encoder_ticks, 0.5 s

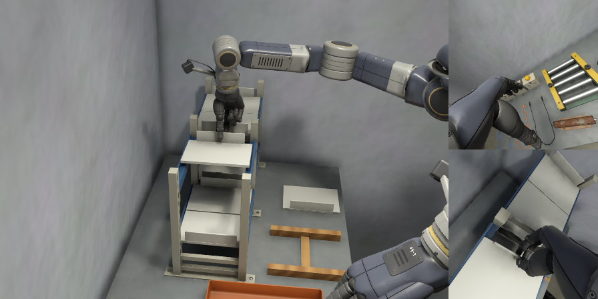R joints 42 90 -81 48 75 -100 105, 599 -385 1143, 7 45 -89, -17 -87 -45, 1, tips 15 41 124, 24 56 125, 6 57 124, -10 43 56, -22 41 51. L joints 80 86 -46 99 82 -98 14, 435 402 1309, 0 0 -100, -100 0 0, 96, tips 15 12 123, 21 -106 124, 4 -106 125, -13 -107 122, -28 -104 102. Torso joints 723. Base. Camera 636 831 1812, -3 -86 -51, -100 3 1
2525,3077,1127,2594,2898,907,3243,1,15,41,124,24,56,125,6,57,124,-10,43,56,-22,41,51,2957,3030,1522,3174,2982,931,2205,96,15,12,123,21,-106,124,4,-106,125,-13,-107,122,-28,-104,102,723,0,0,2048

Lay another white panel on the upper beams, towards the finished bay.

2512,3096,1076,2641,2873,904,3299,0,17,56,118,22,48,122,5,52,121,-10,43,56,-21,41,51,2956,3032,1524,3174,2983,930,2206,96,15,12,123,21,-106,124,4,-106,125,-13,-107,122,-28,-104,102,722,0,0,2048
